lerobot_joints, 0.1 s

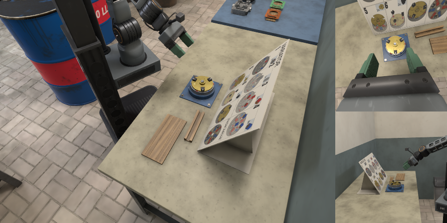R joints 82 -20 137 49 22 120, 162 -369 201, 37 -68 -63, -88 -48 -1, 70. Torso joints 346. Base. Camera -248 -947 706, 28 54 -79, 85 -53 -5
{"j1.pos": 82.5, "j2.pos": -20.3, "j3.pos": 136.7, "j4.pos": 48.9, "j5.pos": 22.0, "j6.pos": 119.9, "grip.pos": 74, "t1.pos": 346.4, "forward.pos": 0.0, "left.pos": 0.0, "turn_left.pos": 0.0}

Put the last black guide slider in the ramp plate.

{"j1.pos": 83.0, "j2.pos": -21.4, "j3.pos": 137.5, "j4.pos": 51.1, "j5.pos": 22.2, "j6.pos": 117.0, "grip.pos": 76, "t1.pos": 346.4, "forward.pos": 0.1, "left.pos": 0.0, "turn_left.pos": 0.0}
